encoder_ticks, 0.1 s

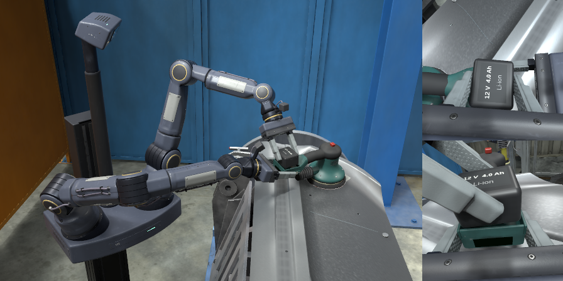R joints -28 78 55 56 114 -14 7, 479 437 1197, 23 94 -26, 96 -27 -9, 74. L joints 99 0 71 88 12 52 123, 482 436 1251, 65 -11 -76, -26 -96 -9, 56. Torso joints 591. Camera 1346 -565 1963, -70 55 -45, 62 78 -1
1725,2938,2678,2689,3348,1892,2127,74,3178,2045,2859,3047,2188,2640,3451,56,591

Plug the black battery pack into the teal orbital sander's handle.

1724,2940,2677,2688,3348,1892,2127,59,3164,2116,2921,3018,2053,2675,3563,41,592
